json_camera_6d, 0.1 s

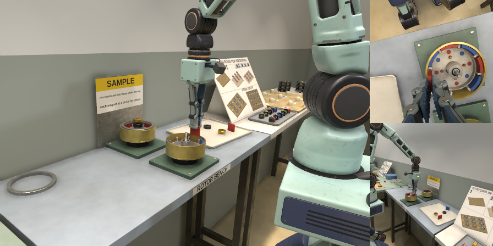R 32 -5 837, -4 96 29, -57 22 -79, 6. Base. Camera 358, 4 -96 -29
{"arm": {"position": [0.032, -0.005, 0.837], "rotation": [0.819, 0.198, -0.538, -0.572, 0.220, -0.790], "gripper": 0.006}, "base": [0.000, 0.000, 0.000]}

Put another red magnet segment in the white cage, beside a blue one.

{"arm": {"position": [0.033, 0.006, 0.841], "rotation": [0.819, 0.199, -0.538, -0.572, 0.220, -0.790], "gripper": 0.000}, "base": [0.000, 0.000, 0.000]}
